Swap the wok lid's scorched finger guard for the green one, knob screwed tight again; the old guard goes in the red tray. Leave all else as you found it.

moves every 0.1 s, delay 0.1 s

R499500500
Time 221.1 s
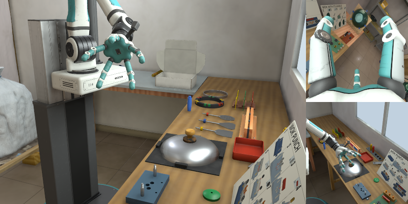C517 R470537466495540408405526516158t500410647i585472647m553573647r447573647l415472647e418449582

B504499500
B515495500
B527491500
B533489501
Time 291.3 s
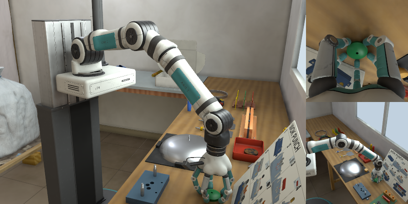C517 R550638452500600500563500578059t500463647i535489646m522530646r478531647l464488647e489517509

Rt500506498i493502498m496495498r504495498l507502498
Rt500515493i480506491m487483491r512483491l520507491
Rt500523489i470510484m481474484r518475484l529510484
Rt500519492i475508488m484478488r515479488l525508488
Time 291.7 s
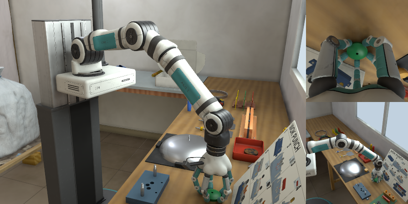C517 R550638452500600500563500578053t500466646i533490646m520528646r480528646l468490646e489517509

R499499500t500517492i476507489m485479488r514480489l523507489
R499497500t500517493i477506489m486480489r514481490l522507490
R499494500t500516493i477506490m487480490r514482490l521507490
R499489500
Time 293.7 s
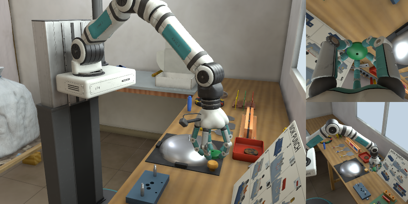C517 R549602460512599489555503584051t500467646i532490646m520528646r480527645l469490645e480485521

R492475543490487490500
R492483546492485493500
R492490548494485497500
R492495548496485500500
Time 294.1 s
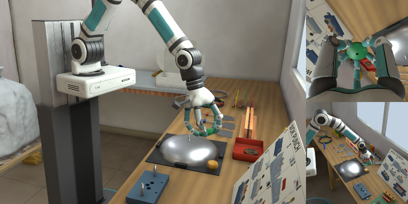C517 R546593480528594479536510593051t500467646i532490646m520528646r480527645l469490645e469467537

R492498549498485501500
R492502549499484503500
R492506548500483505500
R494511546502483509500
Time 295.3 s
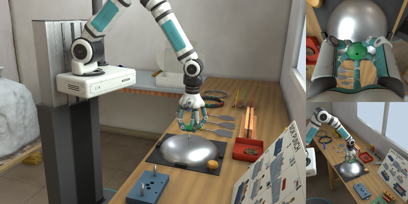C517 R541613530500600500472500596051t500467646i532490646m520528646r480527645l469490645e480469551

R498511500
R498505499
R499501499i477505490m487480489r513483491l520506491
hold
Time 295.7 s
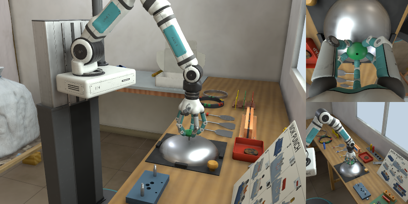C517 R540618530500600500473500596051t500467646i532490646m520528646r480527645l469490645e484472549

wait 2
R499500500
R499502500
R499503500
R498504500
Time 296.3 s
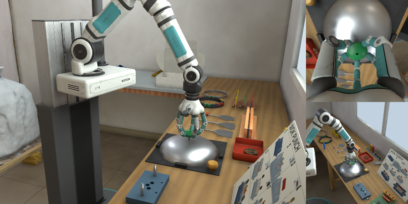C517 R541619530500600500473500596051t500467646i532490646m520527646r481528645l469490645e484473549

R498504500
R499499500
hold
hold
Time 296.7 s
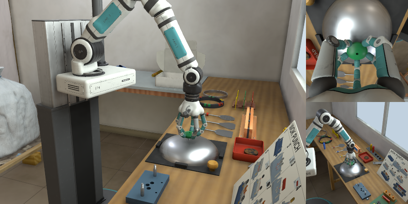C517 R541619530500600500473500596051t500467646i532489646m520527646r481527645l469490645e485473549

hold
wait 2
R497498499
R496498499
hold
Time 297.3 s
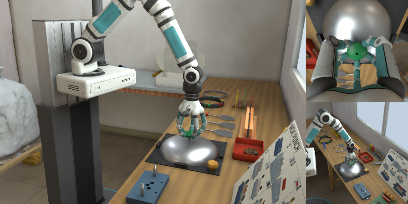C517 R540619530500600500473500596051t500467646i532489646m520527646r481527645l469490645e485473549

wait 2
R499500500i477506489r513482491l521506491
R499501500
R499503500
R498504500
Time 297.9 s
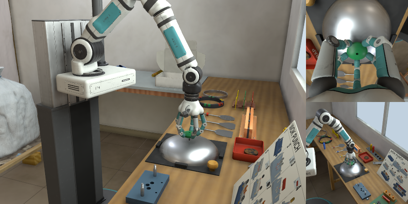C517 R540619530500600500473500596051t500467646i532490646m520527646r481527645l469490645e485473549

R498504499
R498504499
R498505500
R499505500
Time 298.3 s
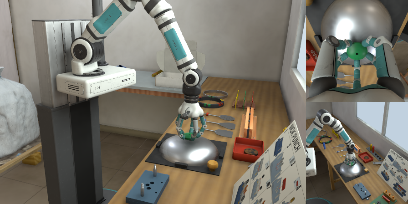C517 R540622530500600500473500596051t500467646i532490646m520527646r480527646l468490646e486474549

R499504500
R499504500
R499504500
R499504500
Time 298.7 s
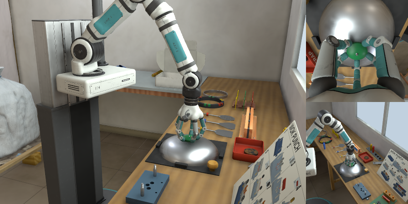C517 R540624530500600500473500596051t500467646i532490646m520527646r480527646l469490646e487476548

R499504500
R499499500
hold
hold
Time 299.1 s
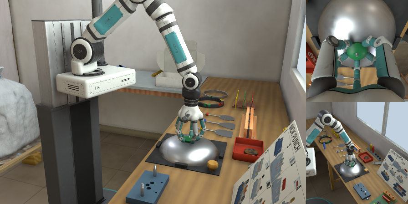C517 R540625530500600500473500596051t500467646i532490646m520527646r480527646l469490646e488476548

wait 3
Rt500509497i486504495m492488495r508490496l512503496
R499498499t500501500i499500500m499499500r501499500l501500500
Rt500499500i501500500m501500500r500501500l499500500
R499499500m501500500
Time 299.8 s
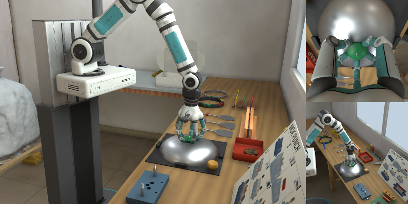C517 R540625530500600500473500596053t500466647i533489646m520528646r480528646l468489646e488476548

Rt500500499i500500499m500500499r500500499l500500499
R499497500t500499500i500500499m500501500r499500500l499500500
R499488499t500496500i504499500m502503500r497503500l496499500
R499478499t500494500i505498500m503505500r496505500l494498500
R501470495500498500500i505498501m503504500r497504500
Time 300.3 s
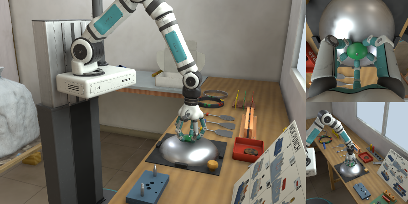C517 R540623530500600500473500596057t500464646i535489646m522530646r479529646l466489646e487475548

R504468488500496500500l497499500
R511477473500492500500
R518490460500488500500
R521499454500486500500
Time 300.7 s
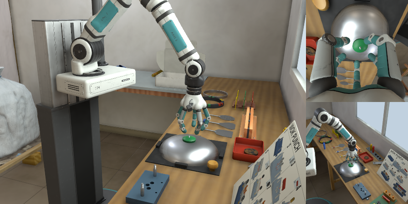C517 R543611524500600500466500594067t500459646i540487646m524534646r476533646l461487646e481471548

R520502455500485500500
R518506459500485500500
R516510464499486500500
R513513470499488499500
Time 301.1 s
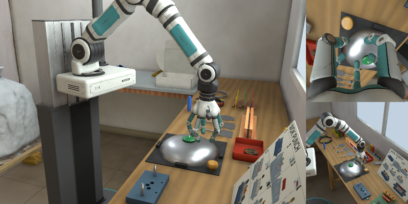C517 R552612504500600501446499584067t500458646i540487647m524534646r476533646l461487646e486479538

R510514476500490499500
R507512482500492500500
R505509486499494500500
R502504493499496499500r500500501l499500501
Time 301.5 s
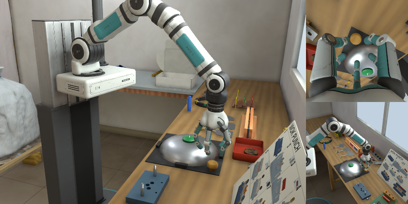C517 R557618493499600501433499574067t500458646i540487647m524534646r476533646l461487646e491489532

hold
hold
R499499500
R499500500t500501501i499501500r501498500l502500500
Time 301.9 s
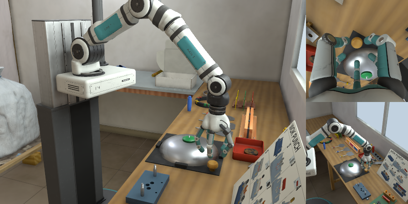C517 R558619491500600500430500572067t500458646i540487647m524534646r476533647l460487647e491490531

R499506500500499500500t500504501i495502500m498497501r503496500l505501500
R499512500500498500500t500504500
R499517500500497500500t500504500m498497500l504501500
R499519500500497500500t500503499i497501499m498497499r503497499l504501499
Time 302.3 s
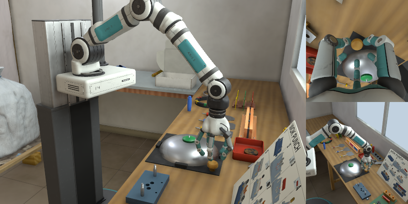C517 R558623491500600500429500570060t500462647i536489647m523532647r478530647l464488647e492492530

R499519500500498500500t500507498i492502497m495493497r506492497l509503497
R499516500t500501500i499500500m499499500r501498500l502501500
R498512500i501499501m500500501r498502501l498500501
R498509500t500497501r497504501
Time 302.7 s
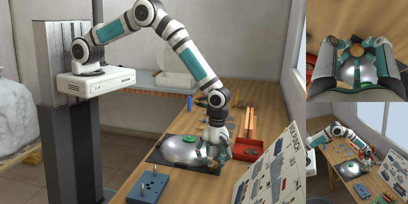C517 R558632491499600500427500568051t500466646i531490645m520528646r481526646l469490646e495497529

R499504500
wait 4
Rt500502500i499501500m499498500r501499500l502501500
Rt500505500i495502500m497495500r503496500l506502500
Rt500508500i492503500m495493500r505493500l509503500
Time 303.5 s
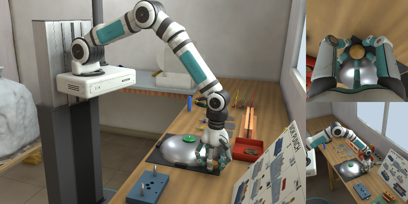C517 R558634491500600500427500568056t500464647i534489646m521529647r479529646l466489647e496499528

Rt500505500m497496500r506492500l505501500
Rt500505500m496496500r503496500l506502500
Rm498498500l502500500
Rt500507497i490503495m493491495r505493495l511504495
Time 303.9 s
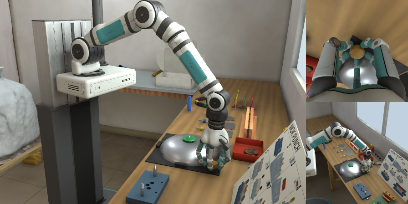C517 R558633491500600500427500568040t500472647i527491647m517523647r484522647l473491647e496499528

Rt500515492i478507488m487481487r513482488l522507487
Rt500521488i471510482m482475481r518476482l530510481
hold
Rt500521488i470510480m481474480r518475481l531510480
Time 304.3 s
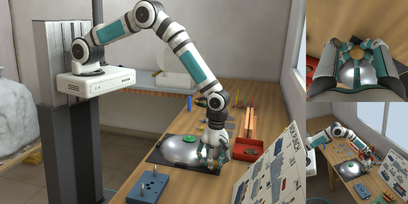C517 R558634491500600500427500568035t500475645i525492645m515521645r485520645l476492645e496499528

R499496500t500522487i469510479m480474479r519474480l531510479
R499493500i468510479m480473479
R499488500r519474479l532511478
R499485499
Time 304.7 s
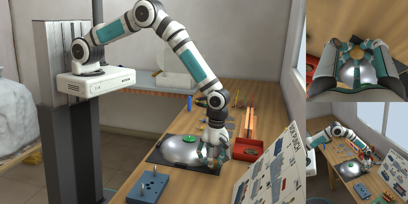C517 R558632491500600500427500568035t500475645i524492645m515521645r485520645l476492645e495498529

R498483499
R498483500
R499489500t500522487i468510478m480473478r520473479
hold
